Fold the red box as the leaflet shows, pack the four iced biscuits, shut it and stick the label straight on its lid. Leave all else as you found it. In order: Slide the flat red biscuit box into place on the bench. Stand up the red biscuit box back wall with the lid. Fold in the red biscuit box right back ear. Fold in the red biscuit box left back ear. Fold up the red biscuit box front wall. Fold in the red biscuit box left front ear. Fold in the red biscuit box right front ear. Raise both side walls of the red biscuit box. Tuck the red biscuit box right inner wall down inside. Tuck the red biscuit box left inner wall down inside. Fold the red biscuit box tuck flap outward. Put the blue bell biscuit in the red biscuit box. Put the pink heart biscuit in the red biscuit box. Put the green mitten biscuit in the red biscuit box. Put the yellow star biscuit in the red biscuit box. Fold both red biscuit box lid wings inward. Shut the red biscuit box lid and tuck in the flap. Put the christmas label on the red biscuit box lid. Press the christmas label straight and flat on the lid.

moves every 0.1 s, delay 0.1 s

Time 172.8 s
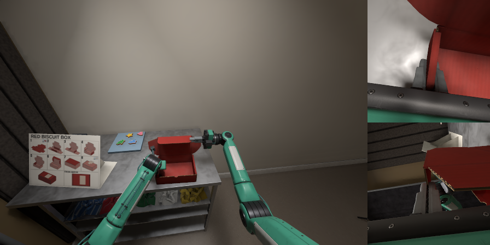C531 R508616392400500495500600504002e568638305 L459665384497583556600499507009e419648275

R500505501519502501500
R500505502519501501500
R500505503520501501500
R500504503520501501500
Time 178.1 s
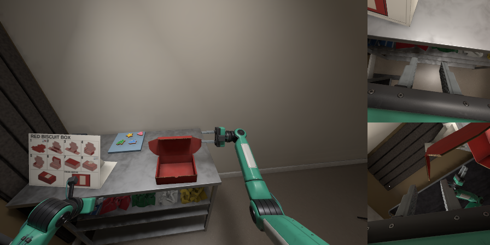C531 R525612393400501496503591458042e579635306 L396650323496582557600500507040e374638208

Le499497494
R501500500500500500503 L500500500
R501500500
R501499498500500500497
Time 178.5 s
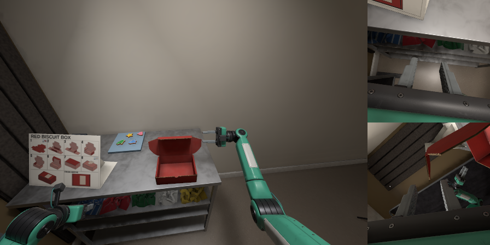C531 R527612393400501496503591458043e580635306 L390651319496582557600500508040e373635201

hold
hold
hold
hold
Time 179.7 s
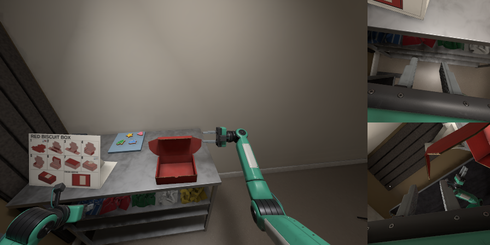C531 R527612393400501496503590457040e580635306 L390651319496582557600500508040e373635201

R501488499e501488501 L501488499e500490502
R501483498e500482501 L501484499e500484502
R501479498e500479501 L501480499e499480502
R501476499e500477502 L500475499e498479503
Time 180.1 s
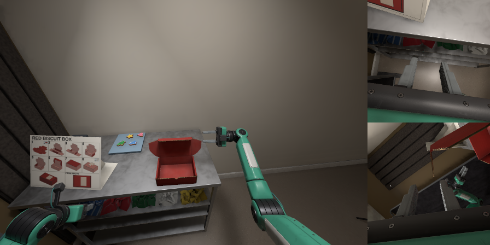C531 R527611393400501496503590458040e580635306 L390650319496582557600500508040e373635201

R500473499e500477503 L500473499e498479504
R500476499e500478502 L501476499e499480503
R501479499e499479502 L501479499e500480502
R501479499e499479501 L501479499e500480502
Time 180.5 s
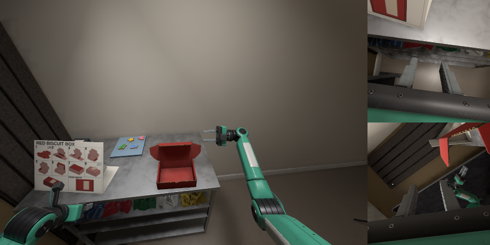C531 R527610393400501496503591458040e580633306 L390649319496582557600500508040e372633202

R501478499e500478502 L501478499e500480502
R501478498e500478502 L501478499e500480502
R501480498e499479501 L501480499e500480502
R500479499e499478501 L500479499e500480502
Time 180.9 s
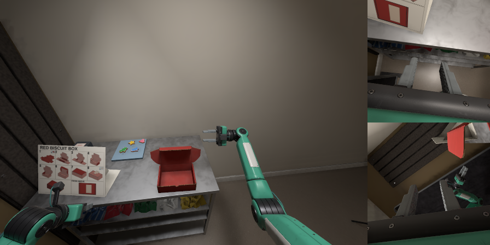C531 R527610393400501496503590458040e580633306 L390649319496582557600500508040e372633202

R500478499e499478502 L500478498e500480502
R501480499e500479502 L501480498e500481502
R501480499e500479501 L501480499e499481502
R501480499e499479501 L501480499e499480503
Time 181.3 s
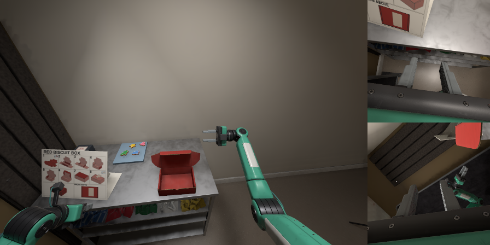C531 R527610393400501496503590458040e580634306 L390649318496582557600500508040e373635201

R501480498e499479501 L500480499e500481502
R500480498e499479501 L500480499e500481502
R501479499e500478502 L501479499e500480503
R501478499e500478502 L501478499e500480503
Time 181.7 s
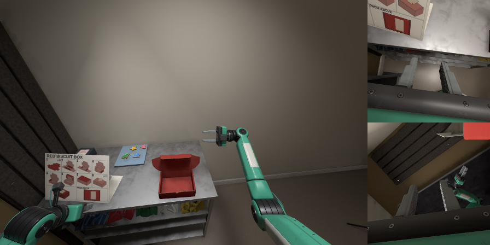C531 R527610392400501496503590458040e580635306 L390649319496582557600500508040e373635201

R501479499e499479502 L501479499e500481502
R500482498e499480501 L501482499e501481501
R500488498e499482500 L500488498e502483500
R501493499e499489501 L500493498e501491501
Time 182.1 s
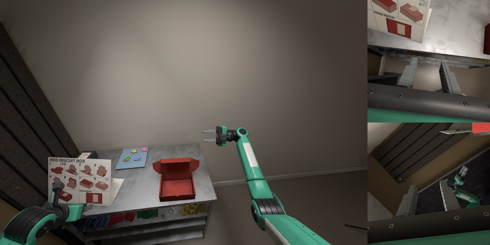C531 R527610393400501496503590458040e580635306 L391649319496582557600500508040e373635201

R501497499 Le500498502
hold
hold
hold
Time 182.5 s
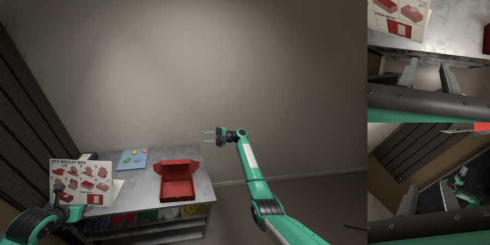C531 R527612393400501496503590457040e580635305 L390651318496582557600500508040e373635201

hold
B501500498
L501499499 B503501491
B507502482
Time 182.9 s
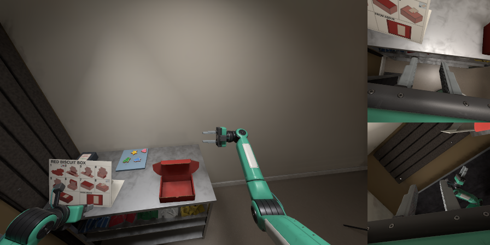C531 R527612393400501496503591458040e580635306 L390651319496582557600500508040e373635200

B511502473
B515503463
B518503455
B521504447
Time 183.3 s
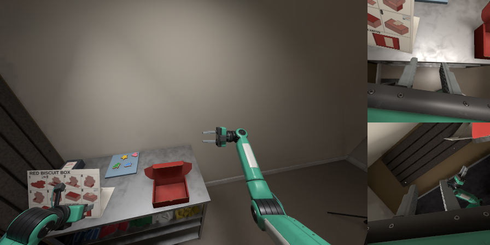C531 R527612393400501496503590458040e579635307 L390651319496582557600500508040e374635198

B524504440
B526504434
B528504429
B529505426
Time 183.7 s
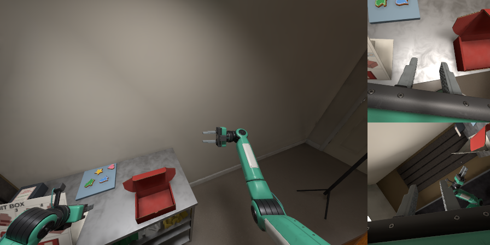C531 R527612393400501496503590458040e579635306 L391651319496582557600500508040e374635196

B531505422
B532505421
B532505421
B532505421
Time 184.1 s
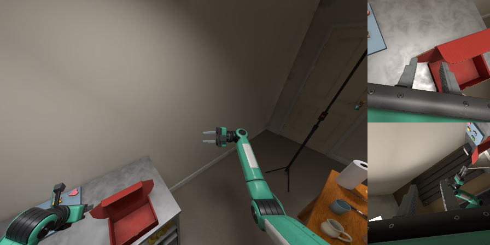C531 R527612393400501496503590458040e578635306 L391651319496582557600500508040e375635195

B531505423
B529505426
B527504431
L501498497500501500500 B526504435
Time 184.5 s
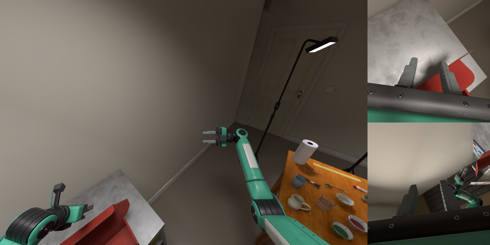C531 R527612392400501496503590457040e579635305 L391651318496582557600500508040e374635195

B523504442
B520504450
B517503458
B513502466
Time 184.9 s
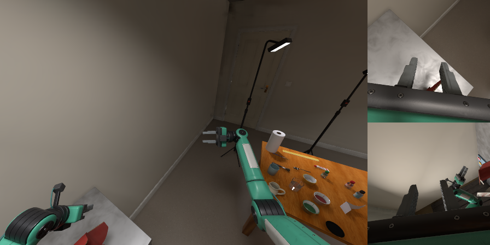C531 R527612392400501496503590457040e579635305 L390651318496582557600500507040e373634197

B510502474
B506501484
hold
hold
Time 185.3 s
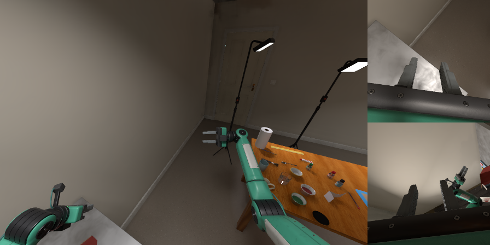C531 R527612392400501496503590457040e580635305 L390651318496582557600500507040e373634200

hold
hold
hold
hold
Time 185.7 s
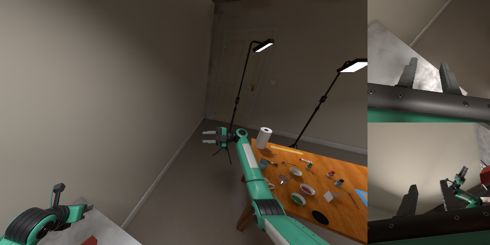C531 R527611393400501496503591458040e580635306 L390651319496582557600500507040e373635201

hold
hold
hold
L485508484498494498504
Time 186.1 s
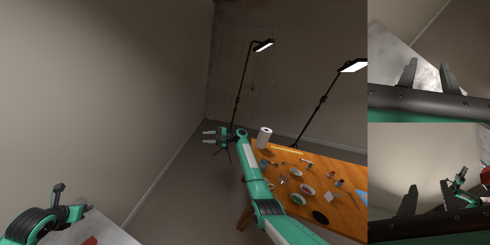C531 R527612393400501496503590457040e580635305 L390651318496582557600500507040e373635201

L470517470496487497508
L465520464496484496500
L464520464496484496504
L464519465496484496500
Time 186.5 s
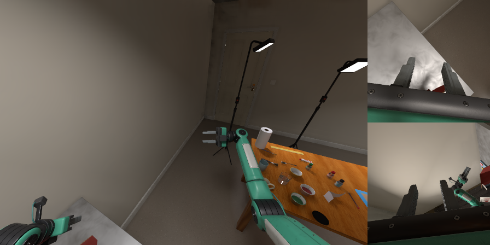C531 R527612393400501496503591458040e580635306 L378658306491585551597495525052e377633190

L465519465496484497504
L465519464496484497500
L465518463496483497504
L465518462496482497500
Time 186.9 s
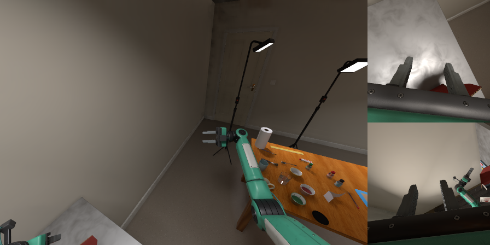C531 R527612393400501496503590457040e580635306 L362667291484589543587492548060e384632178

L466517462496483497504
L466517462497483497500
L466517462497482497504
L466517462496482497500
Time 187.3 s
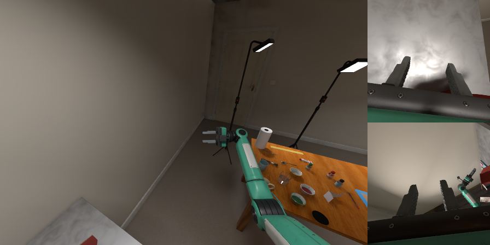C531 R527612393400501496503590458040e580635306 L348674277480592534573491567064e391631171

L466517462496483498504
L467517462497483498500
L468517462497482498504
L467517461497482498500
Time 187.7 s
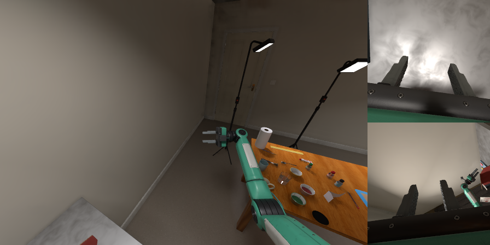C531 R527612393400501496503590458040e580635306 L332683258476594522549492587076e395632168

L467517461497483499504
L468518462497483499500
L469519462498483499504
L469519462498483499500
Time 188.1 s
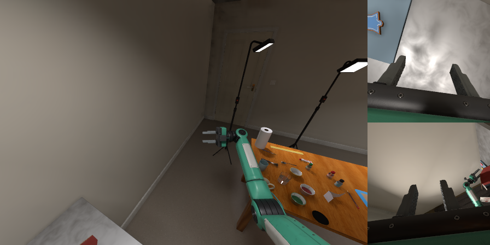C531 R527612393400501496503590458040e580635306 L317692241474596512525495597084e396633169

L469519462498483500504
L469520463498483500500
L469521464498484500504
L469521464497484500500
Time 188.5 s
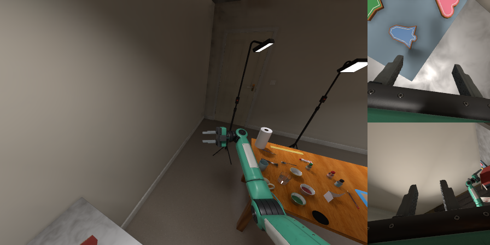C531 R527612393400501496503590458040e580635306 L305700227474597503502497600088e395635173

L471520466497485500500
L482511479499491500500
hold
L501498499
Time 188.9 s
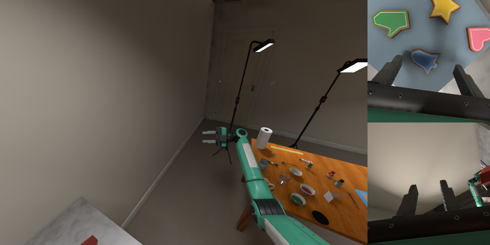C531 R527612393400501496503590457040e581635306 L294709213475597495482500598092e390635178

hold
L501499499500500501495
L501501499
L501503498500498500495
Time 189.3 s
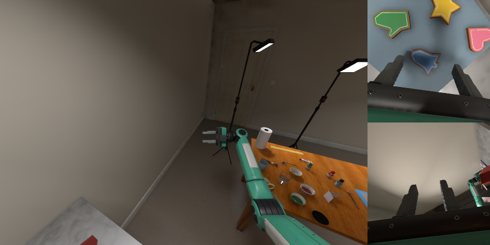C531 R527612393400501496503590458040e580635306 L293708213474597495481500598087e389635178

L502504497
L502504496500498500496
L502504496500498500500
L502503497500498500500
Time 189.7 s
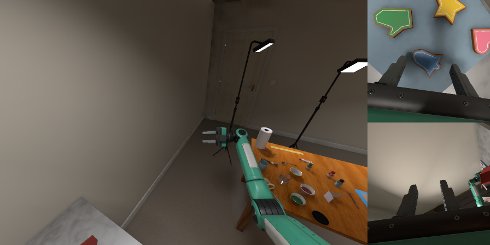C531 R527612393400501496503590458040e580635306 L294711212475597494479500598078e390636179

L502503497500497500500
L502504497
L501504498
L501504499
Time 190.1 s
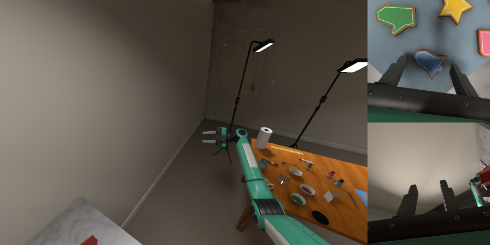C531 R527612393400501496503590458040e580635306 L294713211475597494476500597078e390637179

L501504499
L501504499
L501504499
L501504499
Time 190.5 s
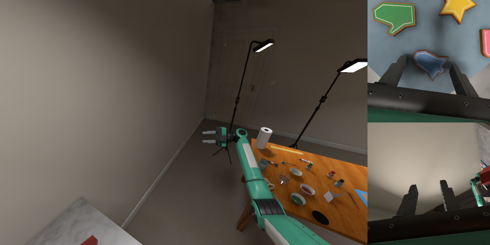C531 R527612393400501496503590458040e580635306 L294715211475597494476500597078e390637180

L501505499500499500500
L501505499
L501499499500500500500
hold
